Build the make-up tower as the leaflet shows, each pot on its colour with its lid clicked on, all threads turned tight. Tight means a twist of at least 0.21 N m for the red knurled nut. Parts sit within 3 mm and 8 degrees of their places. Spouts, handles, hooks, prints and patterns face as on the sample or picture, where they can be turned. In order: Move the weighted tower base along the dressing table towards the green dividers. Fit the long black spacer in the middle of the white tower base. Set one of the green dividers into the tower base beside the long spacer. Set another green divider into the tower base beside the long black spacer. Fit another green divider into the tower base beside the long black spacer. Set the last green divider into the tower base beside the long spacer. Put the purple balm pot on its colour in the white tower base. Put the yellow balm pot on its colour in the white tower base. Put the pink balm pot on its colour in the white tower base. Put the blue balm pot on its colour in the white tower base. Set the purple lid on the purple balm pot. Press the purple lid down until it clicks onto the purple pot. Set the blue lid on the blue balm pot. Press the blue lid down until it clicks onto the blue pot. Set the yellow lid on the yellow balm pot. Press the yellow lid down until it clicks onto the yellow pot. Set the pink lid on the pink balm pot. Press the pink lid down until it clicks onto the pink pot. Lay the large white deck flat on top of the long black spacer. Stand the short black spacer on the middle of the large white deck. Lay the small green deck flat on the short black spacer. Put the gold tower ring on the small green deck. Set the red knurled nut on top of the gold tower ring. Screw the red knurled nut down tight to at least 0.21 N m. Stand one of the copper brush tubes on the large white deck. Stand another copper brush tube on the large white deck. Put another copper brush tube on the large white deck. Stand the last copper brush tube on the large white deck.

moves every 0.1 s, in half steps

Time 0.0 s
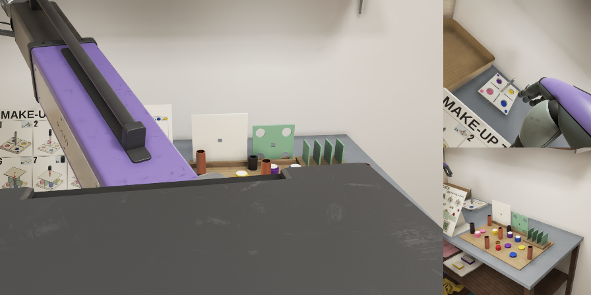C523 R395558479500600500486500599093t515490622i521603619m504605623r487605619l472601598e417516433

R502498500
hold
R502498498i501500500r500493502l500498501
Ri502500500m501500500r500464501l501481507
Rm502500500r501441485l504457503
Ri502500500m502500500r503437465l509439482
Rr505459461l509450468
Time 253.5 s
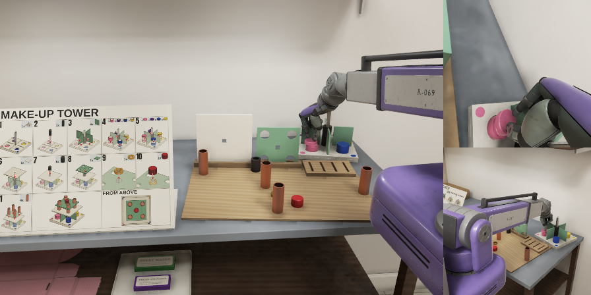C523 R574618549515598512441500581000t515535621i516561622m506536587r491531579l482532571e591563498

hold
R505500495t501498501
hold
R504502497
Rt500499500
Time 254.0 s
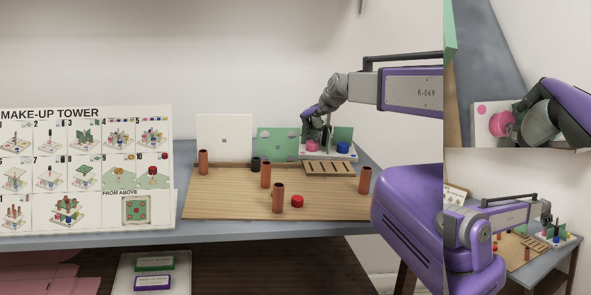C523 R575618548515598512441500581000t516533622i516561622m506536587r491531579l482532571e591563498

Rt499500500
R502498498t499501500
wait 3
R503498496
R503498494
R503502496
R502508498
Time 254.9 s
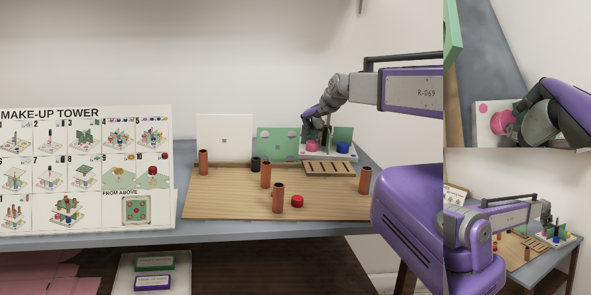C523 R575618547515598512441499581000t515534622i516561622m506536587r491531579l482532571e592563497

R502510498
R502512498
R502516500
R502520500t501499500
R502524500
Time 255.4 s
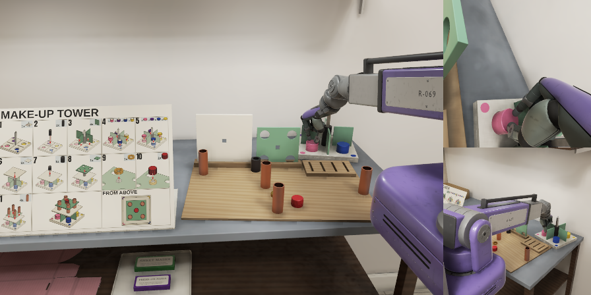C523 R575619547515598512442499581000t514535621i516562622m506536587r491531579l482532571e592564497

R502528500t502498501
R500530502
R501502504t503502500i501494499m500500498r500500498l501500499
Rt503507499i502490498m501498496r500499496l501499496
Rt503508498i502489497m501498496l502499496
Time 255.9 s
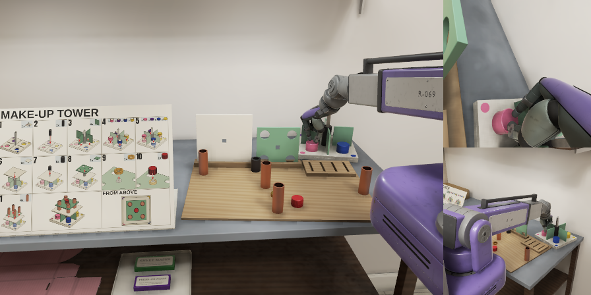C523 R575619547515598511442500581000t514536621i516559622m506536586r491531578l482532570e592564497

Rt502509498m501498496r500499496l502499496
Rm500498496r500499496l502500496
Rm500498496r500499496l501500496
Rt500495502i498508502m500501503r500501503l500501502
R502494500t500490502i498511502m500501503r500501503
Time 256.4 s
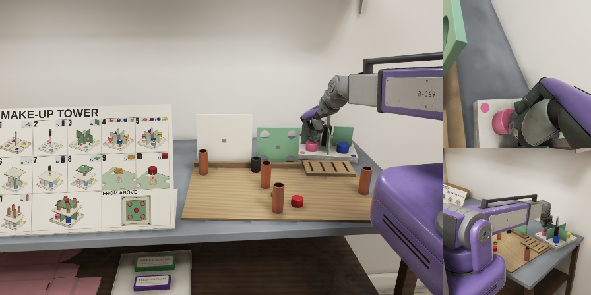C523 R575620547515598511442500581000t515540620i517553620m507534582r492530573l483531563e592564497

R502482500t500487502i498512502
R502458498t500488502m500501503r500501502l499500502
R502436498t500496500m500501502l499500502
R502434498t500501500i500501501l499500502
R502452500l500501503
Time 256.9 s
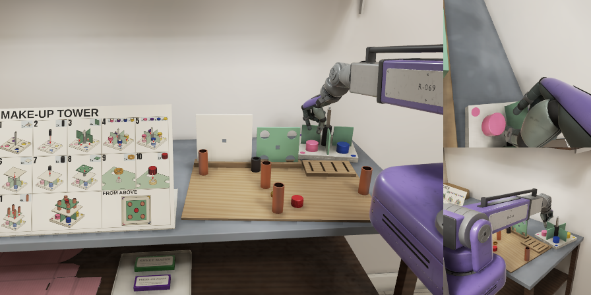C523 R575609547515598512442499581007t515528622i515565622m507536586r492531577l482532568e592555496

R502472500
hold
R502496498
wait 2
Ri500501500
Rt500494501i500508501m499504507
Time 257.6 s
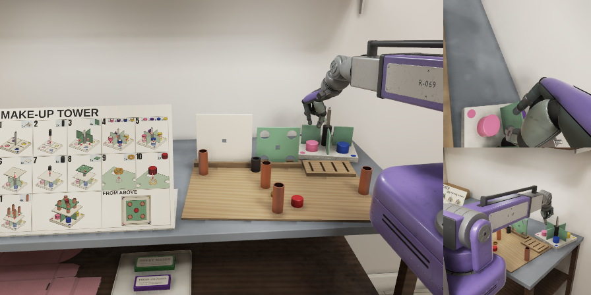C523 R575606547515598512441499581006t515530622i516566623m507536586r492532578l482532570e592552496

Rt500481502i503521500m498514522
Rt500468501i504526499m498542535
Rt500467499i505530496m500562529
Ri506521496m502555516
Rt500488498
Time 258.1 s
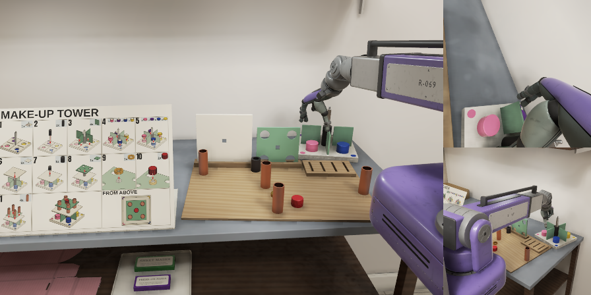C523 R575606547515598512441500581091t515493623i522601620m506598624r492532578l482532570e592552496

Rm501513499
hold
R502494498t500502500i500498501m500499500
R500480498t500506500i500494502m500494500
R494460497500502500500t500509500i500491503m500490500
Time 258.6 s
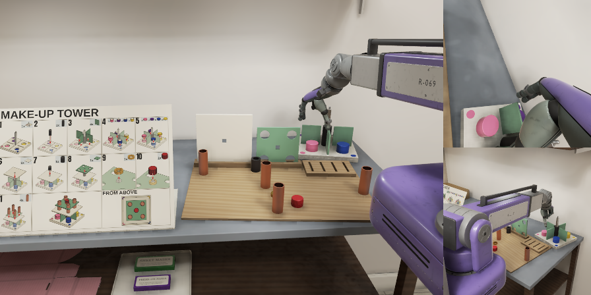C523 R575603547515598512442500581091t515494622i523600620m506601623r492532578l482532570e592551496

R477434493500506502500t500510500i500490503m500489500
R454418486499512504500t500511500i500490502m500489500
R424422478499518506500t500511500i500489501m500489500
R403436470499524508500t500511500i500489501m500489500
R389456466499526508500t500509500i500489500m500489500
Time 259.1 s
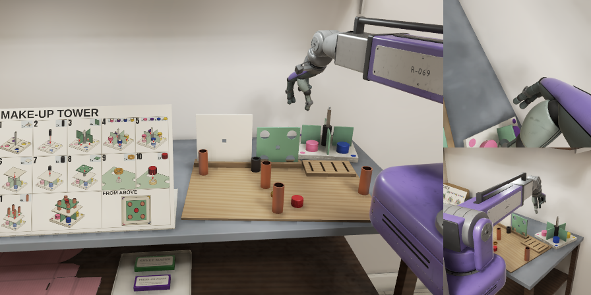C523 R558586542512599509454498589059t515510622i523583623m506584623r492532578l482532570e579537492

R382470465499528508500t500506500i500489500m500489500
R378484465497528510500t500505500i500490500m500488500
R378490465497528510500t500505500i500490500m500488500
R378494465497530510500t500507500i500492500m500494500
R378498464497530508500t500508500i500494500m500494500
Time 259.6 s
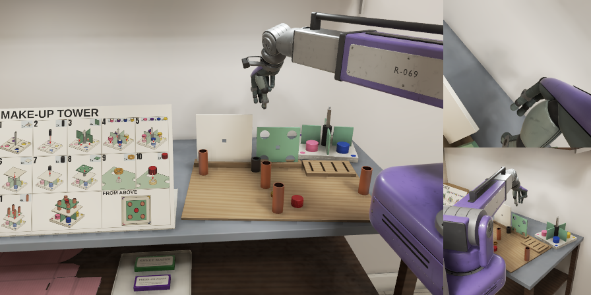C523 R527583534507600504478497598035t515519622i523569623m506569623r492532578l482532570e550534484

R378498463497530508500t500508500i500495500m500496500
R380500465497528508500t500509500
R391500468497526508500t500505500
R408500472497522506500
R435500480497516506500t500502500i500501500
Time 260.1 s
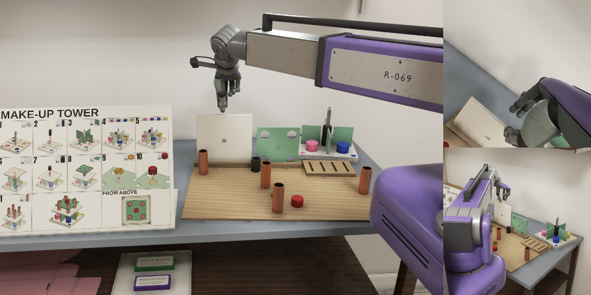C523 R499584526501600501501499600023t515528622i523565623m506565623r492532578l482532570e521534479

R460502487497510504500t500503500i501500500
hold
hold
R502498500500500500500
Ri499500500
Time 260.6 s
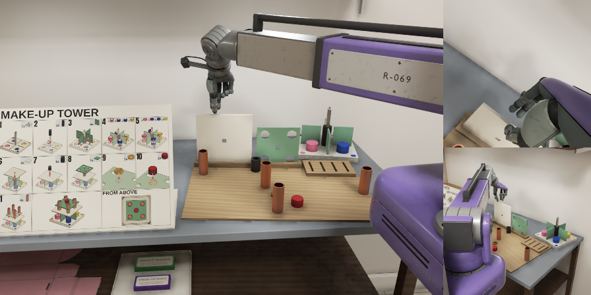C523 R495584525500600500504500600020t515530622i524565623m506565623r492532578l482532570e515534479

hold
R502504498
R504514497
R504526497
R504534499
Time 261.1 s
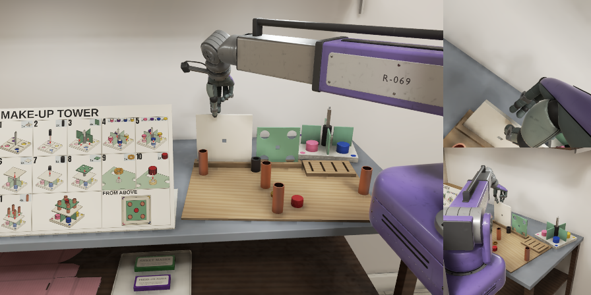C523 R495587524500600500504500600020t515530623i523565623m506565623r492532578l482532570e515537478

R502532500
R502522500t500502500i500499500m500498500
R502512498500502500500t500506499i500495499m500495499
Ri500494499m500494499
Rt499505500m500494500
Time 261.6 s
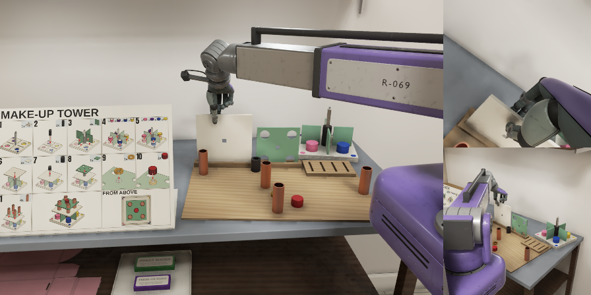C523 R495593525500600500505500600010t515535622i523560622m506560622r492532578l482532570e515541478

Rt500504500m500496500
Ri500498500m500496500
Rt500504500i500498500m500495500
Rt500505500i500497499m500495500
Rt500500499i500496499m500501500
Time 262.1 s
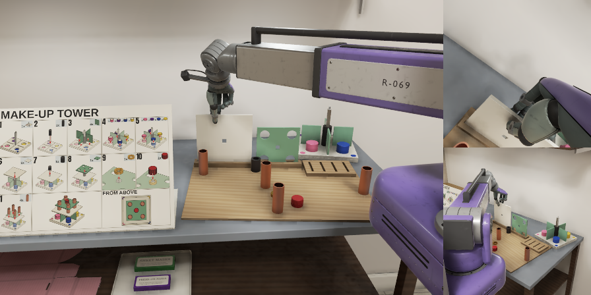C523 R495593525500600500505500600004t515538623i523557622m506556624r492532578l482532570e515541478

Rt500500499m500501499
Rt500505498i500504501m500496498
Rt502519493i499499500m499489496r500499497l501500499
Rt504529486i498493497m499484493r500499496l501499496
Rt505532482i498487495m498481490
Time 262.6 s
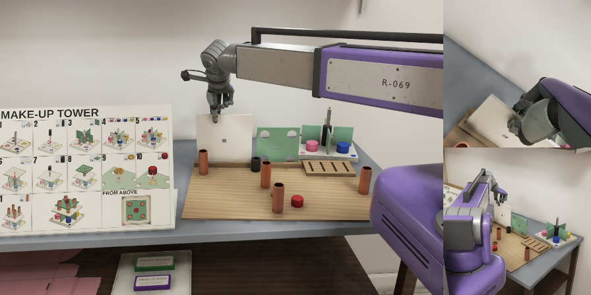C523 R495593524500600500505500600001t515541622i523557622m507556624r492531577l482532568e515541478

R502494500t504530483i498488496m497480489r500499496l501499496
R502482500r500499496l502500496
R502466498m497480489r500499496
R502456498t504530483r500499496l501500496
R503454504500500502500r500499496l500499496
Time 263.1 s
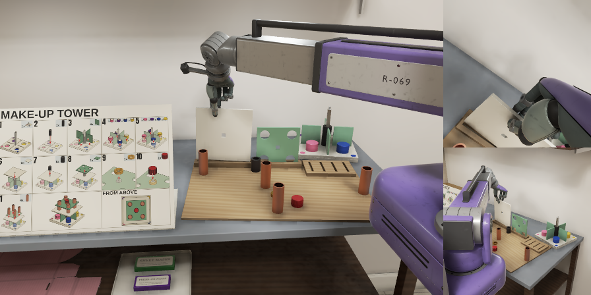C523 R495588524500600500505500600000t515541622i523556622m506556623r492530571l484531562e515537478

R505460524501504506500
R518472542502510512500r500499496l500500497
R547478554503524524500r500499496
R582482554503534538500
R607488545500542548500r500500496l500500499
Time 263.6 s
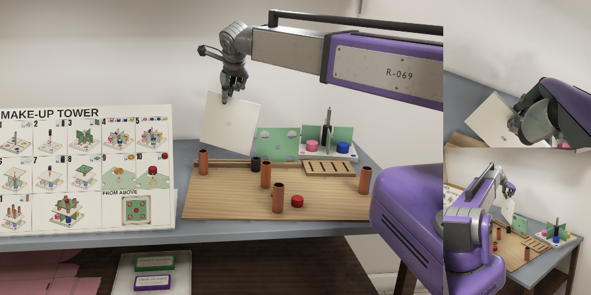C523 R505581536480598503523502597000t516541622i523557622m505555623r492528566l483531558e525532486

R620494535497546553500
R625498528491546554500
R626500526487544556500
R624500524485540556500
R624502524481538557500
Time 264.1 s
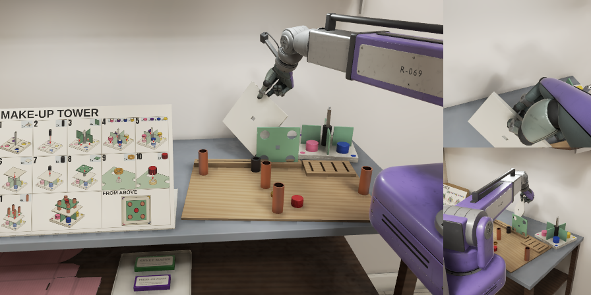C523 R534581544438578510550530581000t516541622i523557622m505554623r492528564l483531557e561535490

R624502524477536555500t503530484m499481489
R624504524473534556500
R622504524469528556500
R622504524467524559500
R622506524466520561500
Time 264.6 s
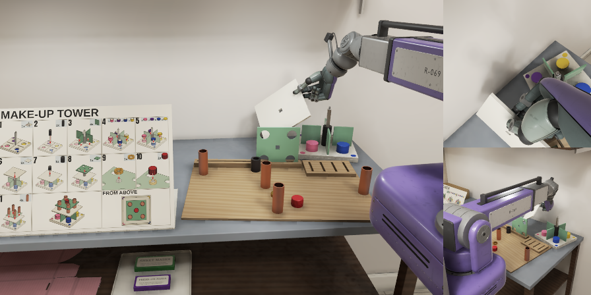C523 R561581550412546514545569557000t516540622i523556622m507554623r492528564l483531557e597540499

R620508525464518561500
R620510527464512561500
R616514525461508560500t502532482
R618518525461502560500
R612522526461500560500
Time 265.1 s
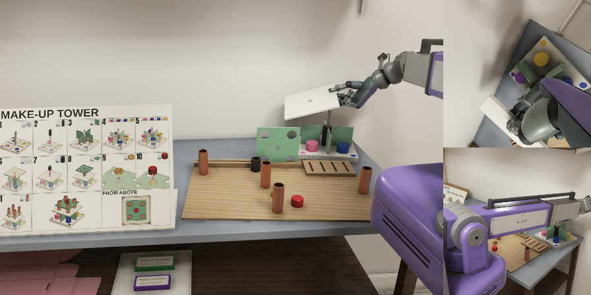C523 R594584557401496516499597522001t516539623i523556621m507554623r492528564l483531557e635554513

R600526523467496553500
R581530518473494544500
R554532511484494528500
R527526505492496515500
R508514501497498506500i499491497
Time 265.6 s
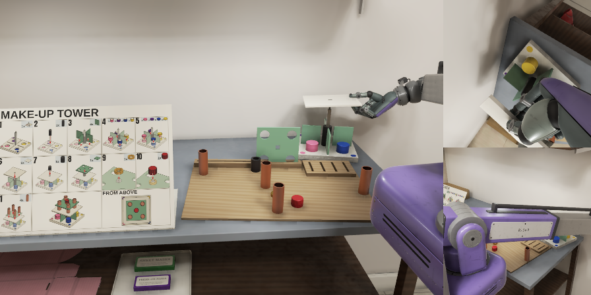C523 R609590561405472516472596505001t516539623i523555621m507554623r492528564l483531557e657571524

R502502498
hold
hold
R500498498500500502500
hold
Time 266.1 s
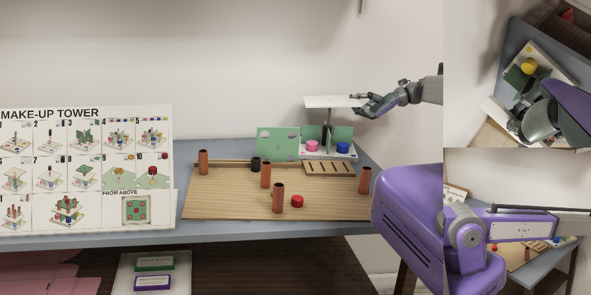C523 R609591561406471516471596505001t516539623i523555621m507554623r492528564l483531557e657572525

hold
R500502498506502503500
R500510498511504507500
R500514498513504508500
R500512498511502507500
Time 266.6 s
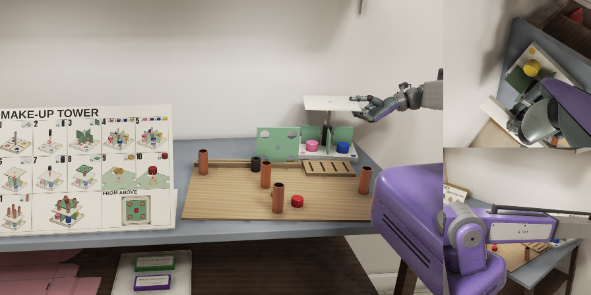C523 R609593561407467515468594511001t516539623i523555621m507554623r492528564l483531557e657576523

R500506498
hold
hold
hold
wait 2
R500496498
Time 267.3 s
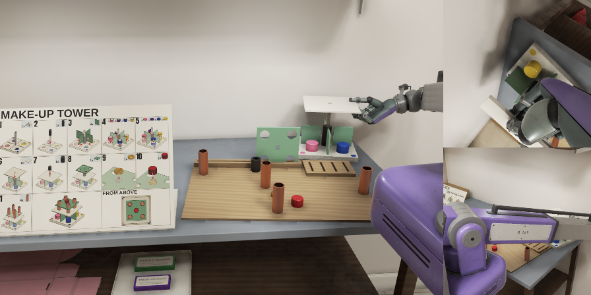C523 R609594561407466515468594514001t516539623i523555621m507554623r492528564l483531557e657578523

hold
hold
R499496496500502502500
R499498496
R499502496
R500506498
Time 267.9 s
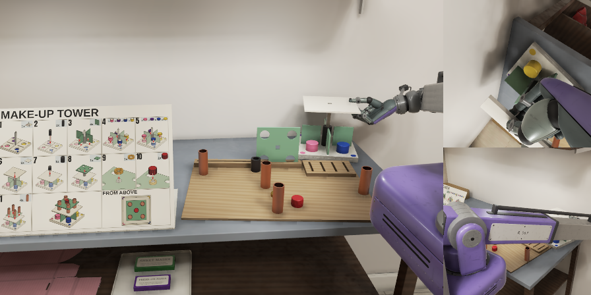C523 R609594561408465516467593514001t516539623i523555621m507554623r492528564l483531557e657579522

R500510498
R500510498t501532482i499492497
R500510498
R500508498
R500510498
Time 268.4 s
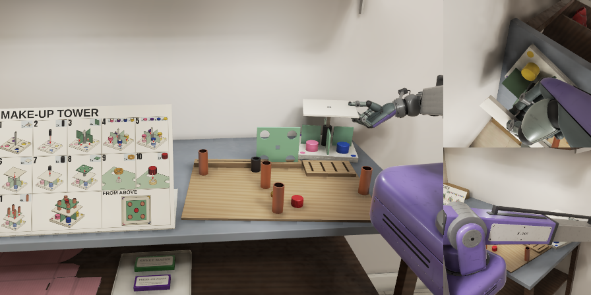C523 R609597561408465515467593514001t515539623i524555621m507554623r492528564l483531557e657581522

R500508498
R500504498
R500500498
hold
hold
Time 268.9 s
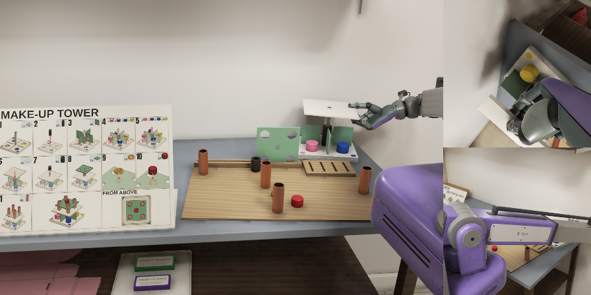C523 R609598561408465516467593514001t515539623i524555621m507554623r492528564l483531557e657583522

R502498500
R502498502
Ri498493498
R500496500
hold
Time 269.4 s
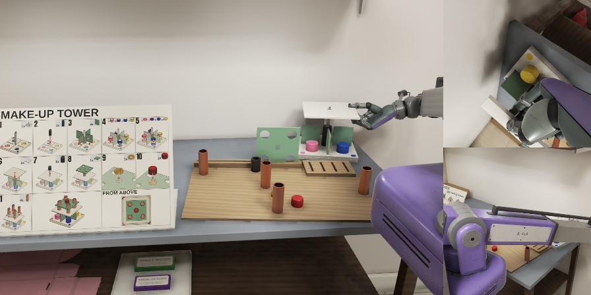C523 R609599561408465515467593514001t515539623i523555621m507554623r492528564l483531557e657583523

hold
hold
R502498498
hold
hold
R500496498
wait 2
R500508498
R500520498
R500532498
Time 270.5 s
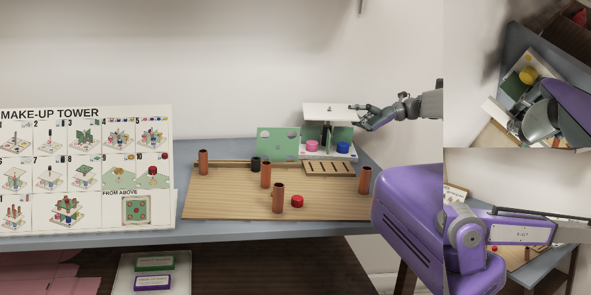C523 R609601561408465515467593514001t515539623i523555621m507554623r492528564l483531557e657585523

R500536498
R500538498
R500536498
R500530498
R500524498
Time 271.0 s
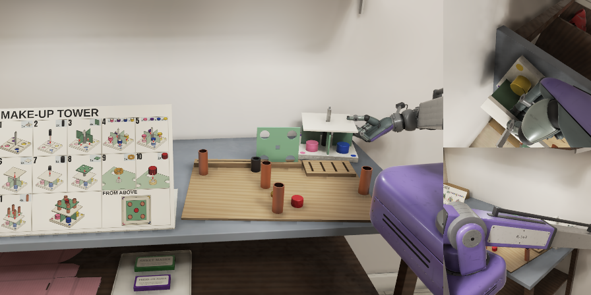C523 R609610561408465515467593514001t515539623i523555621m507554623r492528564l483531557e657593523

R500512498
hold
hold
hold
Rt500518492i499497499m499490495
R500496498502500500500t501500500i500499500m500499500r500500501
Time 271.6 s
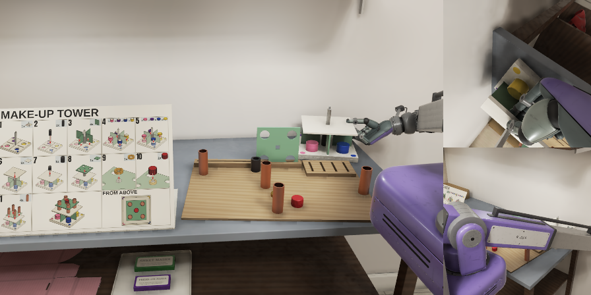C523 R609612561408465515467593514002t515538623i523555621m507554623r492528564l483531557e657595523

Rt500499500i500501500m500501500r500500501
R500498498500500500500r500500499
Rt499501499i500502500m500502499r500500499
Rt499500499
Rt499496499i500505501m500505500r500500501
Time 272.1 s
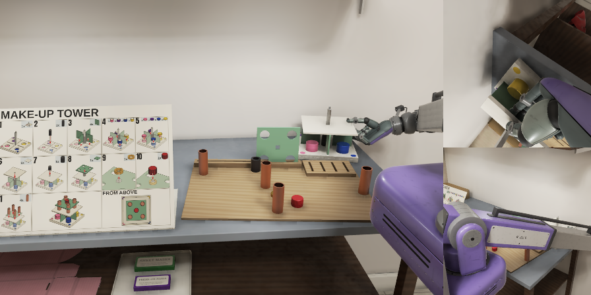C523 R609612561407465515467593514006t515536623i523557622m507556622r492528565l483531557e657595523

Rt500494499i500509501m500508500r499501506l500500502
Rt500495499l500500508
Rt500498499i501503500m499503500l500500506
Rt500501500i501499500r500502508l500501509
Ri501497500l500501503
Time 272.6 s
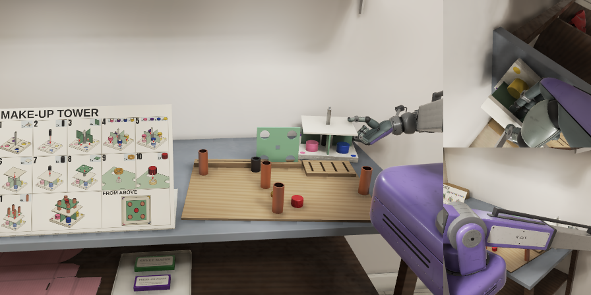C523 R609612561407465515467593514017t515532622i524564623m506563622r492530574l483531565e657595523

Ri500498500r500502504l500500502
Rr500501502l499501505
hold
R504498497
R516498496l500501502
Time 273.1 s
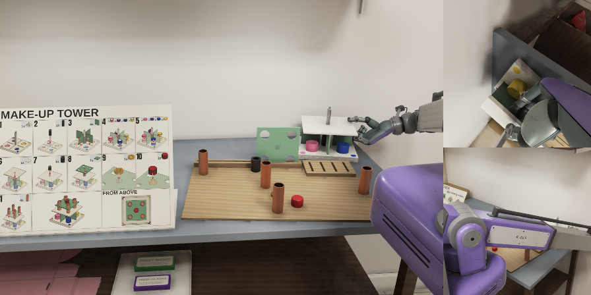C523 R610612561407465515467593514015t515532622i524562623m506563622r492531578l482532570e657595523

R529498494
R543496492
R547492490
R535470491
R513442490499500496500t500498500i500503500m500502500
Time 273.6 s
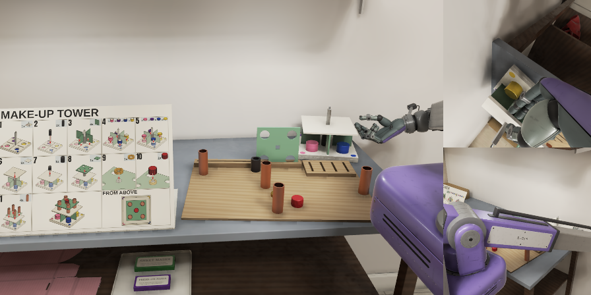C523 R619609560407466515468594514016t515532622i524562623m506563622r492532578l482532571e665593522

R479412481500502484500t500494500i500506500m500506500
R451396468500502470500t500491500i500509500m500509500
R425400451498504454500t500489500i500511500m500511500
R405416440496504442500
R390436430497504434500t500495500
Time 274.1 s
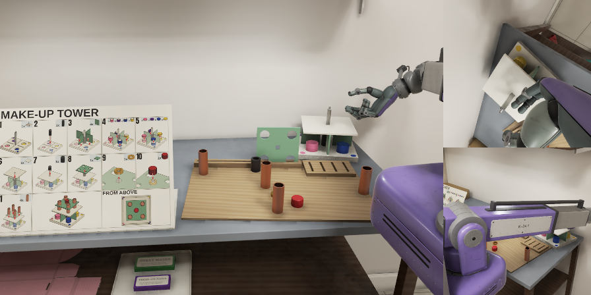C523 R602587549402501518504599513039t515521622i524575623m506575623r492532578l482532571e648560510

R384454428497504430500
R378466427497504428500
R378476427497504428500
R376484428496504426500
R376492430496504426500
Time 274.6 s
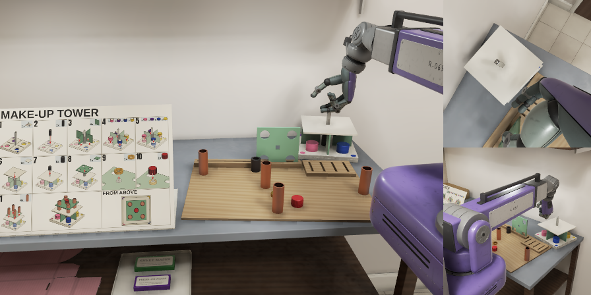C523 R575583533419555521558581509041t515520622i524576623m506576622r492532578l482532571e601534491

R374502432496502426500
R372512434497502428500
R373526440495502430500
R374544446495502430500
R382566459494502436500
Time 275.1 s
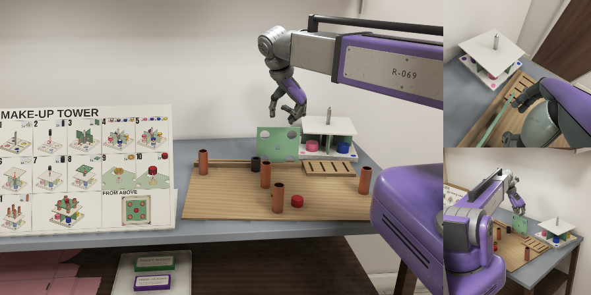C523 R544589517468593520595531505041t515520622i524576623m506576622r492532578l482532571e547535480

R396586473495502446500
R420602490497502462500
R446604503497500476500
R471582510498500488500
R487554510
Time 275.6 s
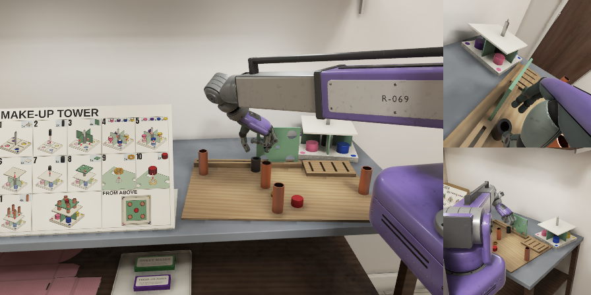C523 R526613514500598518600500504041t515519622i524576623m506576622r492532578l482532571e516560482

R499526504
hold
hold
hold
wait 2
R504498499
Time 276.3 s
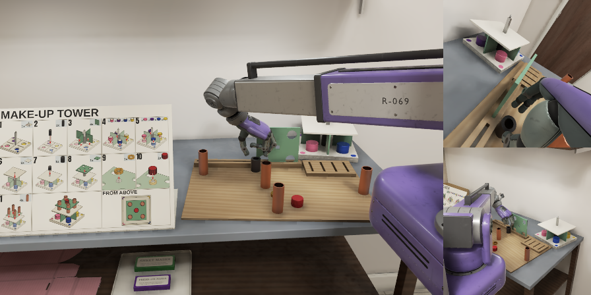C523 R526617515499598518600500504041t515519622i524576623m506576622r492532578l482532571e515563483

hold
hold
R502498500
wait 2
R502512500
R502524500t500504500m500499500
R502530498t500507500i500496500m500496500
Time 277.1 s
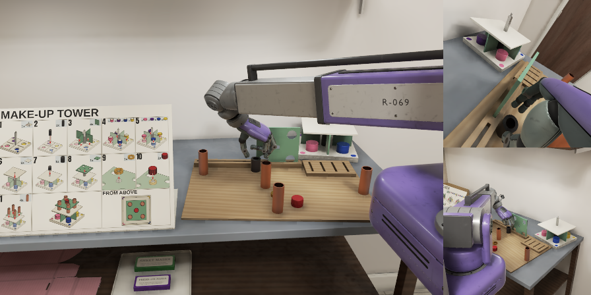C523 R526619515499598518600500504041t515520622i524576623m506576622r492532578l482532571e515565483

R502526498
R502516498t500505499m500496500
Rt500505499i500497500m500496500
Rt500504500i500497500m500496500
Ri500497500m500496500
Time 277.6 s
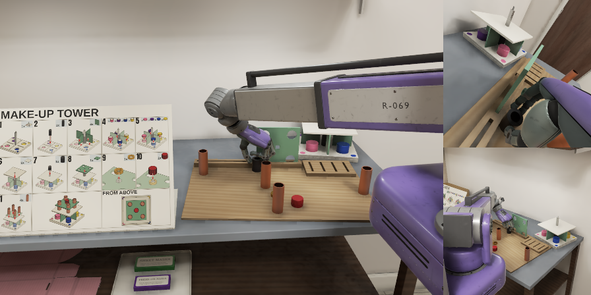C523 R526623515499598518600500504027t515528622i524571623m506570623r492532578l482532571e515569483

Rt500503500i500497500m500496500
Rt500498500i500496500m500501500
Rt501504499i500499500m500499500
Rt501511496i499497499m500496498r500499497l501500498
Rt502518494i499495498m500492497r500499496l502499496
